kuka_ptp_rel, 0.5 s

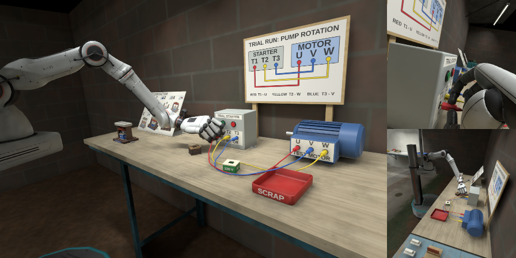R joints 37 65 78 83 -62 9, 604 -631 823, 31 -59 -75, -32 -80 50, 0, tips 22 53 153, 31 80 155, 9 64 90, -15 60 80, -31 59 73. Torso joints 547. Base. Camera -341 -950 1111, 88 42 -22, 42 -91 -8

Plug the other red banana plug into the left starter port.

PTP_REL {A1 0.16, A2 -0.88, A3 1.89, A4 -0.77, A5 -0.38, A6 1.37}
GRIP(0.4)
SET_thumb({thumb_x -5.1, thumb_y -17.3, thumb_z 7.7})
SET_index({index_x 0.8, index_y 16.3, index_z 9.0})
